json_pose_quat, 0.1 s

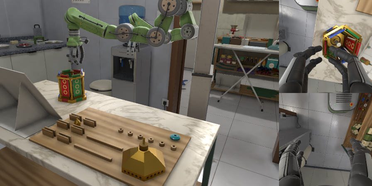R 451 -284 1013, 0 0 -100, 0 100 0, 126, tips 18 -74 147, 18 74 147, -18 74 147, -18 -74 147. L 600 281 1031, 0 -1 -100, -3 100 -1, 18, tips 19 17 147, 18 -17 147, -18 -17 147, -18 16 147. Base. Camera -161 1339 1315, 30 -89 -35, -94 -33 3
{"right": {"position": [0.451, -0.284, 1.013], "rotation": [0.001, 0.000, -1.000, 0.000], "gripper": 0.126, "thumb": [0.018, -0.074, 0.147], "index": [0.018, 0.074, 0.147], "middle": [-0.018, 0.074, 0.147], "ring": [-0.018, -0.074, 0.147]}, "left": {"position": [0.600, 0.281, 1.031], "rotation": [0.001, 0.016, -1.000, 0.004], "gripper": 0.018, "thumb": [0.019, 0.017, 0.147], "index": [0.018, -0.017, 0.147], "middle": [-0.018, -0.017, 0.147], "ring": [-0.018, 0.016, 0.147]}, "base": [0.000, 0.000, 0.000]}

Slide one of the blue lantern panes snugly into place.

{"left": {"position": [0.596, 0.283, 1.030], "rotation": [0.002, -0.023, -1.000, 0.004], "ring": [-0.018, 0.017, 0.147]}}
